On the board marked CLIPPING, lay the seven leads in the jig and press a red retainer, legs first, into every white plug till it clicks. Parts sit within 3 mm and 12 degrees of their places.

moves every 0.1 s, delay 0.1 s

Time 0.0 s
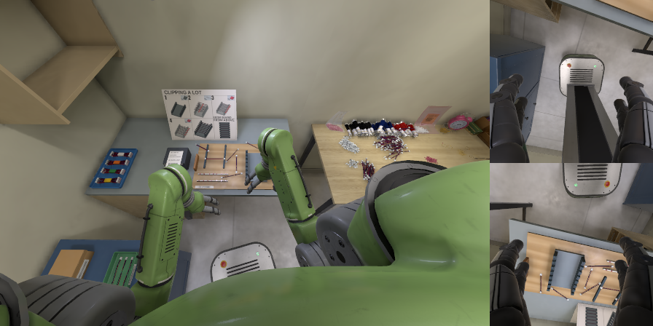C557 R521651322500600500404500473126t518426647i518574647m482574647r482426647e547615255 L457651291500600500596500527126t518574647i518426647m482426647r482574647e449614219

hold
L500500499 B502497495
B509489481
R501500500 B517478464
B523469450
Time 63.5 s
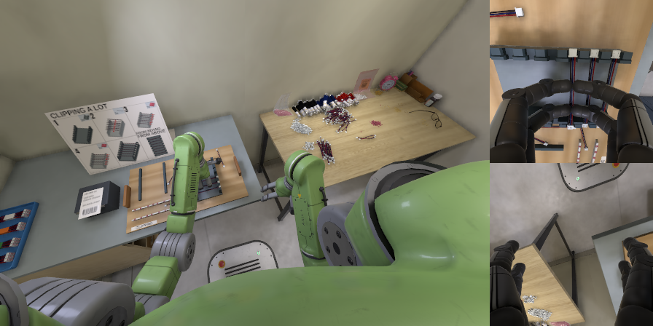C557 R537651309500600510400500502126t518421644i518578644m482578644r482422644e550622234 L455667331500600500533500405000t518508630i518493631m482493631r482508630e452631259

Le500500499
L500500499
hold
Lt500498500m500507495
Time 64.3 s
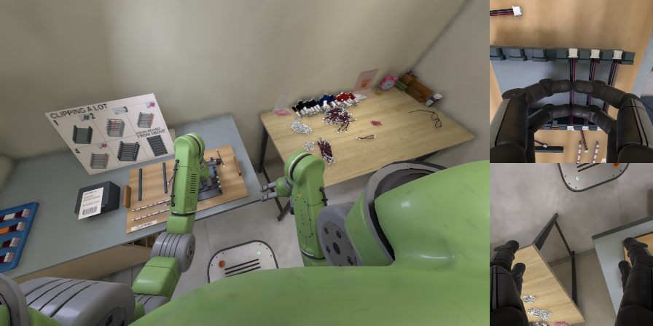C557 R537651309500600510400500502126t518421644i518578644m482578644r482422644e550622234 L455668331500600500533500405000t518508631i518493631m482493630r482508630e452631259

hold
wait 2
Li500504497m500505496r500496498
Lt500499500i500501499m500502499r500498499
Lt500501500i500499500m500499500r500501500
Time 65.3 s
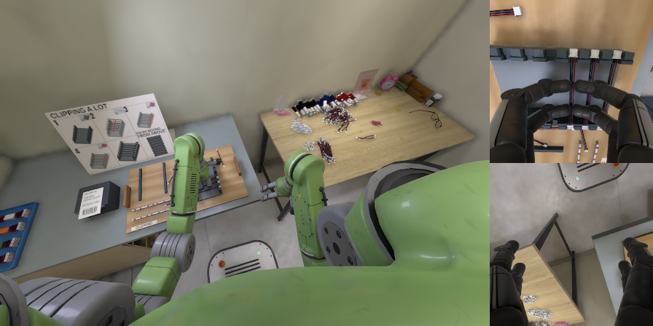C557 R537651309500600510400500502126t518421644i518578644m482578644r482422644e550622234 L455667331500600500533500406003t518511631i518491631m482491630r482510630e452631259

L499494499t500502500i500496500
L498493500500503500500r500502500
L497493501500506500500
L495493501500511500500
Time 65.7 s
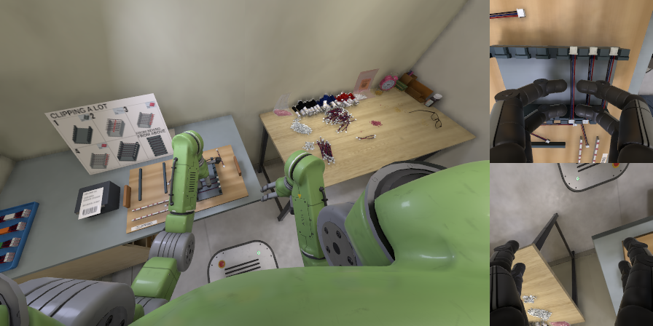C557 R537651309500600510400500502126t518421644i518578644m482578644r482422644e550622234 L454665331500600500529500404010t518513631i518487631m482487631r482513631e451628259

L494492502500516500500
L492493503500518500500
L490495503500519500500
L488497504500518500500
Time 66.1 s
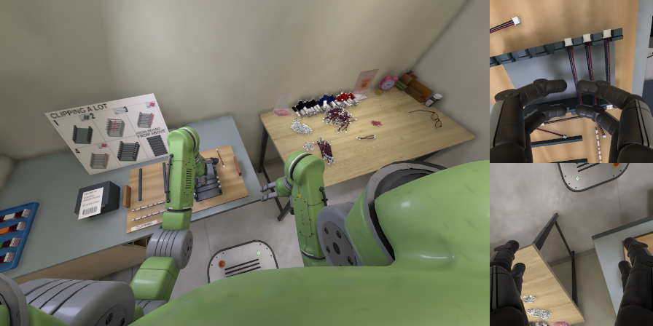C557 R537651309500600510400500502126t518421644i518578644m482578644r482422644e550622234 L452662333500600500507500400010t518513631i518487631m482487631r482514631e451626260

L486498505501518500500
L485499506501519500500
L485499506500519500500
L485499506500518500500
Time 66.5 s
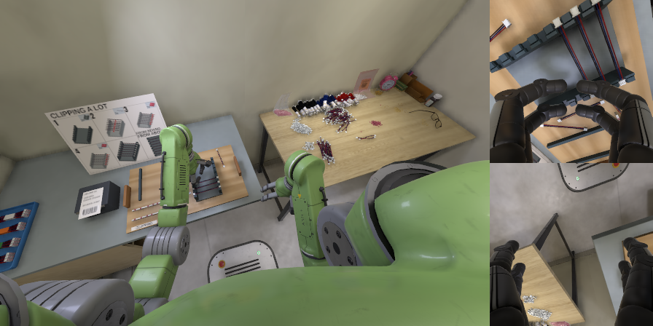C557 R537651309500600510400500502126t518421644i518578644m482578644r482422644e550622234 L446662335500600500478500402010t518513631i518487631m482487631r482514631e449624262

L484499506500518500500
L484499505500518501500
L485499506501518500500
L485499506501518500500
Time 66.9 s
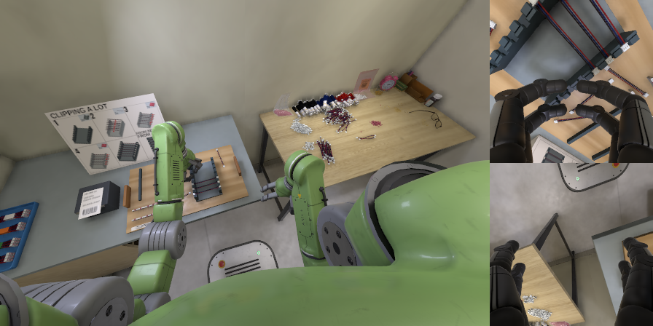C557 R537651309500600510400500502126t518421644i518578644m482578644r482422644e550622234 L439662338500600500452500412010t518513631i518487631m482487631r482514631e447622264

L485500505500518500500
L484500506500518501500
L485501506500518501500
L485502505501519500500
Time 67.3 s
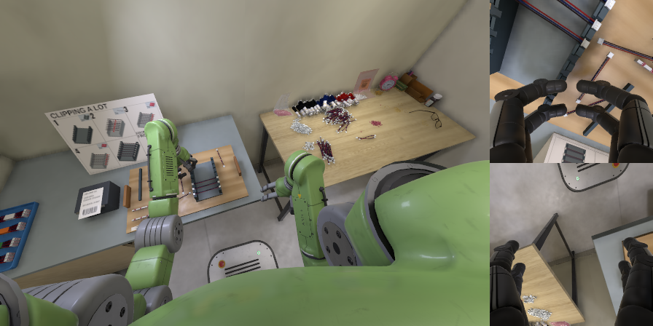C557 R537651309500600510400500502126t518421644i518578644m482578644r482422644e550622234 L432662341500600500430500428010t518513631i518487631m482487631r482514631e445620267

L485503505501519500500
L486505505500518500500
L486506506500518500500
L487507505500518500500
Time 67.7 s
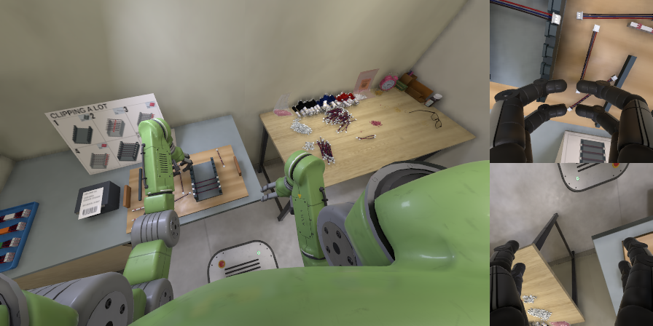C557 R537651309500600510400500502126t518421644i518578644m482578644r482422644e550622234 L425664343500600500413500451010t518513631i518487631m482487631r482514631e442618270

L488507504501518501500
L489507503501518501500
L491506503501518500500
L492505503500518500500
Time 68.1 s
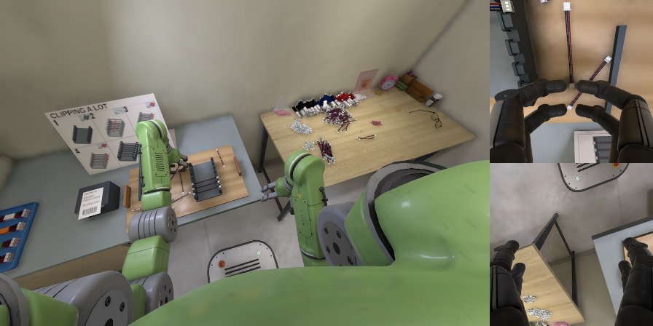C557 R537651308500600510400500502126t518421644i518578644m482578644r482422644e550622234 L420667345500600500403500477010t518513631i518487631m482487631r482514631e440618272

L492505503500518500500
L493505502501519500500
L494504501501519500500
L495503501500518500500
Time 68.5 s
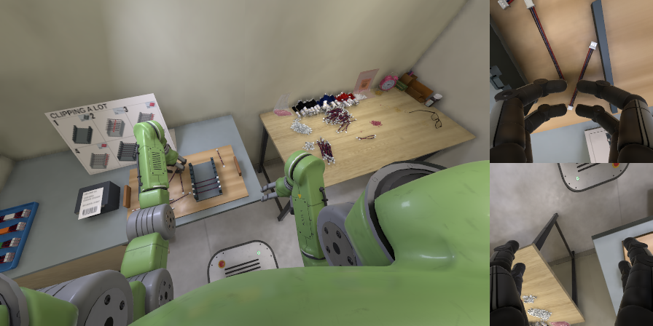C557 R537651308500600510400500502126t518421644i518578644m482578644r482422644e550622234 L417670347500600500400500505010t518513631i518487631m482487631r482514631e438617273

L495502502500516501500
L496502501500513501500
L498501500500509500500
hold
